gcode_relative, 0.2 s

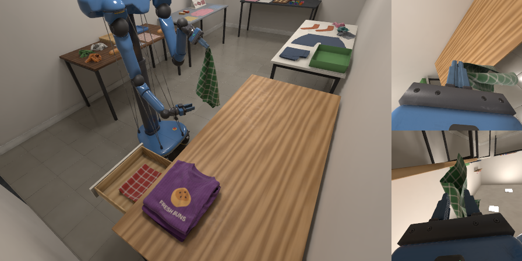R 490 -54 861, 50 87 -6, -87 50 0, 35. L 547 78 1295, 86 0 -52, -47 -42 -78, 2. Base. Camera 1239 -1086 1798, -42 60 -68, 84 55 -4

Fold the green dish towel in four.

T1 G91 G1 X6.4 Y8.2 Z-1.6 A0.0 B0.0 C0.0 S30.3
T2 G91 G1 X0.0 Y0.0 Z0.0 A0.0 B0.0 C0.0 S0.0
